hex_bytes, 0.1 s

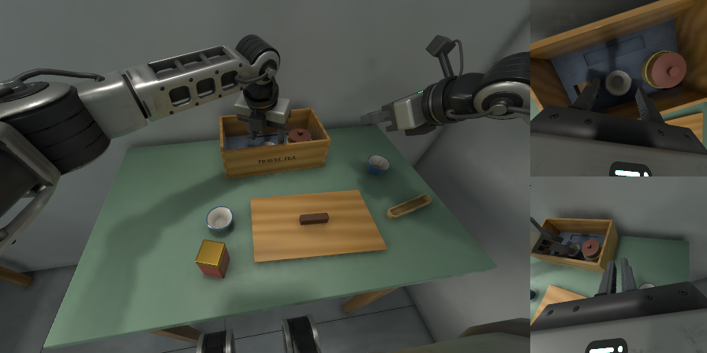R 227 257 394, -39 64 66, 86 0 51, 10. L 5 337 428, 9 97 24, 94 0 -35, 64. Base. Head -9 49. Camera 416, 0 75 66, 100 0 0

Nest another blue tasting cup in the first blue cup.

800800800800800800E8E7967F571F80982981F64C800800800800800
